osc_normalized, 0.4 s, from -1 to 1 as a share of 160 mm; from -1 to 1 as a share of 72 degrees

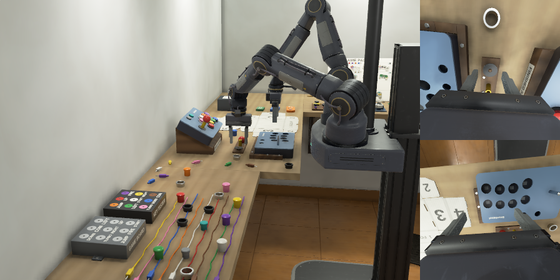R 341 -315 127, 0 0 -100, -1 100 0, 110. L 491 -160 50, 0 0 -100, 100 1 0, 54. Base. Camera 203 1849 640, 20 -94 -28, -98 -20 -2

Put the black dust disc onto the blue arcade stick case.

[0.000, 0.000, 0.000, 0.000, 0.000, 0.000, -1.00, 0.000, -0.001, -0.116, 0.000, 0.000, 0.000, 0.01, 0.000, 0.000, 0.000]
